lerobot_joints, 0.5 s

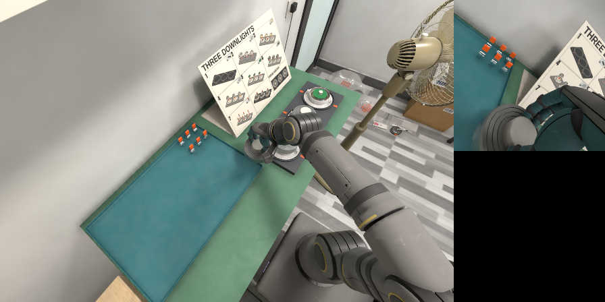R joints 48 -23 17 123 19 43 -19, 385 -131 141, 1 1 -100, 94 -35 0, 31, tips 13 17 104, 20 61 105, 4 60 105. Torso joints 479. Base. Camera 234 185 688, 34 -38 -86, -80 -60 -5
{"j1.pos": 47.7, "j2.pos": -23.3, "j3.pos": 16.9, "j4.pos": 123.3, "j5.pos": 18.6, "j6.pos": 43.4, "j7.pos": -18.6, "grip.pos": 38, "thumb_x.pos": 13.0, "thumb_y.pos": 16.9, "thumb_z.pos": 104.2, "index_x.pos": 19.5, "index_y.pos": 60.6, "index_z.pos": 105.2, "middle_x.pos": 4.1, "middle_y.pos": 60.1, "middle_z.pos": 104.9, "t1.pos": 479.2, "forward.pos": 0.0, "left.pos": 0.0, "turn_left.pos": 0.0}

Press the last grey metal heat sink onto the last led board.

{"j1.pos": 56.7, "j2.pos": -8.4, "j3.pos": 9.9, "j4.pos": 111.2, "j5.pos": 10.3, "j6.pos": 40.6, "j7.pos": -14.4, "grip.pos": 20, "thumb_x.pos": 16.0, "thumb_y.pos": 52.9, "thumb_z.pos": 89.2, "index_x.pos": 18.2, "index_y.pos": 42.0, "index_z.pos": 100.0, "middle_x.pos": 4.3, "middle_y.pos": 42.6, "middle_z.pos": 98.0, "t1.pos": 479.2, "forward.pos": 0.2, "left.pos": -0.1, "turn_left.pos": 0.0}
